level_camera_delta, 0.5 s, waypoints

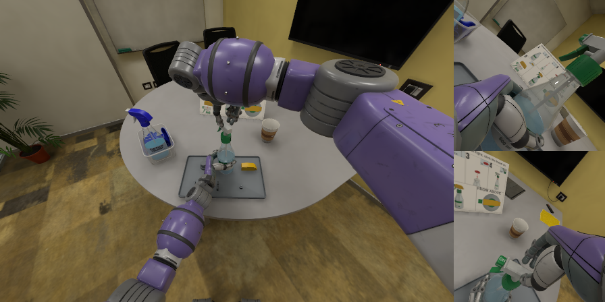R -2 315 418, 0 100 0, 85 1 53, 17, tips 15 29 125, 24 61 126, 6 62 125, -10 43 56. L 6 506 423, 82 14 55, 56 0 -83, 65, tips 15 -10 124, 20 -92 127, 4 -86 125, -13 -88 122. Base. Head 0 48. Camera 590, 0 74 67, 100 0 0

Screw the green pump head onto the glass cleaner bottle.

R499497500500409499523t500490500i500512500m500512500r500498509 L500500500500500500484t502472495i500509500m500511499r500505500 B500500500
